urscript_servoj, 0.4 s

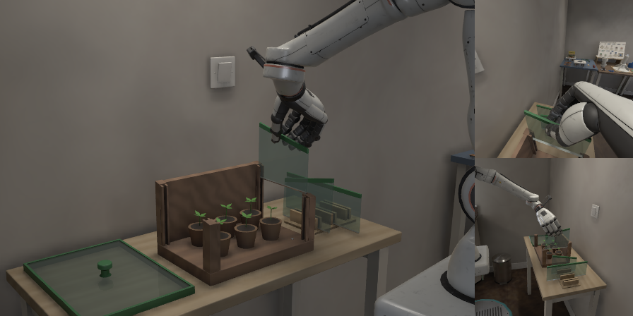R joints -6 6 113 -78 64 130, 657 -107 275, 55 -9 -83, -10 -99 4, 1, tips 22 54 176, 29 76 178, 6 77 178, -18 77 172, -39 77 155. Torso joints 481. Base. Camera -300 971 575, 70 -67 -24, -69 -72 0
servoj([-0.1093, 0.0986, 1.9772, -1.3542, 1.1190, 2.2668])
rq_move(253)
set_thumb([0.022, 0.054, 0.176])
set_index([0.029, 0.076, 0.178])
set_middle([0.006, 0.077, 0.178])
set_ring([-0.018, 0.077, 0.172])
set_little([-0.039, 0.077, 0.155])
set_torso([0.481])
set_base([0.000, 0.000, 0.0000])

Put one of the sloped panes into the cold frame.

servoj([-0.1094, 0.1099, 1.9899, -1.3644, 1.1051, 2.2963])
rq_move(255)
set_thumb([0.023, 0.067, 0.171])
set_index([0.029, 0.066, 0.175])
set_middle([0.006, 0.074, 0.177])
set_ring([-0.017, 0.076, 0.172])
